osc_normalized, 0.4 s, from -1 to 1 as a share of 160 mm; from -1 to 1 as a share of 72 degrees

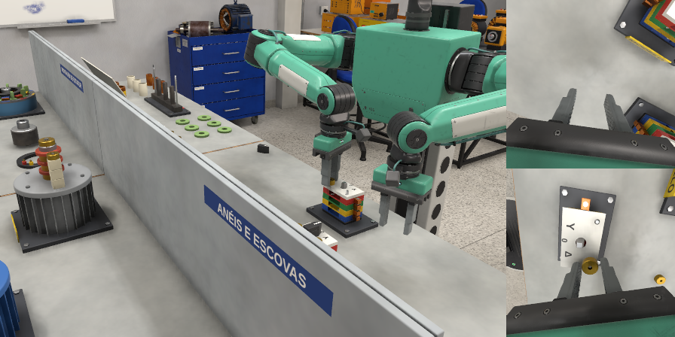R 563 108 110, 0 0 -100, 99 14 0, 31. L 628 343 104, 1 0 -100, 13 -99 0, 44. Base. Camera 1447 793 622, -61 -68 -40, -74 67 1

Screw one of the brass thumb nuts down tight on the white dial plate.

[-0.001, -0.001, 0.000, -0.001, 0.001, 0.712, 0.44, 0.000, 0.000, 0.000, 0.000, 0.000, 0.000, 0.19, 0.000, 0.000, 0.000]
